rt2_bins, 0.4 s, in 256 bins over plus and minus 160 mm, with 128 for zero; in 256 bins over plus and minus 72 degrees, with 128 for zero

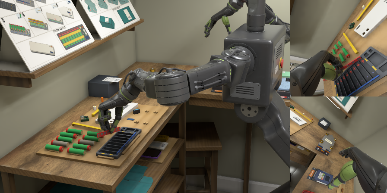R 267 -380 267, 0 0 -100, 100 0 0, 96, tips 15 -12 123, 21 106 124, 4 106 125, -13 107 122, -28 104 102. L 446 356 68, 4 26 -96, -100 -1 -4, 0, tips 15 -40 124, 23 -53 125, 6 -53 125, -10 -43 56, -22 -41 51. Base. Camera -307 1585 721, 41 -84 -35, -90 -43 -3

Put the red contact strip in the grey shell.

0 128 128 128 128 128 128 0 128 128 128 128 128 128 128 128 128 128 128 128 128 128 128 128 128 123 129 128 128 255 128 128 128 128 128 128 128 128 128 128 128 128 128 128 128 128 128 128
